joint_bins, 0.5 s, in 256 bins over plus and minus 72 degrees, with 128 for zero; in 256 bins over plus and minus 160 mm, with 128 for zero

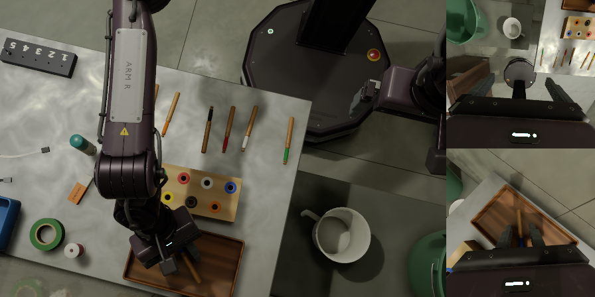R joints 81 34 -90 49 -53 14 -117, 723 -232 28, 38 39 -84, 71 -70 0, 36. L joints 138 14 -109 94 -81 46 166, 443 26 288, 0 0 -100, 0 -100 0, 110. Torso joints 732. Camera 660 -170 913, -18 -5 -98, -24 97 0

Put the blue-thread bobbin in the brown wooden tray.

139 135 131 139 116 127 132 175 128 128 128 128 128 128 128 255 128
